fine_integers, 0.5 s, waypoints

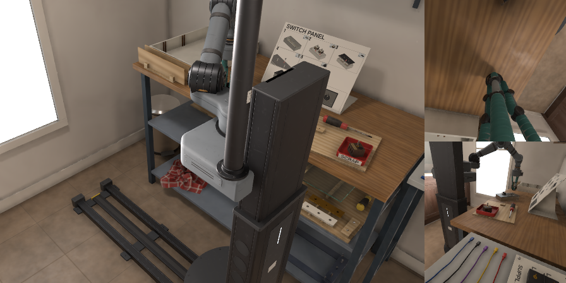R 453 -385 918, 0 -1 -100, -89 45 -1, 20. Base. Camera -543 791 1745, 54 -59 -60, -72 -70 5
45287,-38530,91790,16440,-26764,139,1969,0,0,0

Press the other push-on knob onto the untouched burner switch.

37789,-40039,96523,15819,-27171,129,0,15,2,0
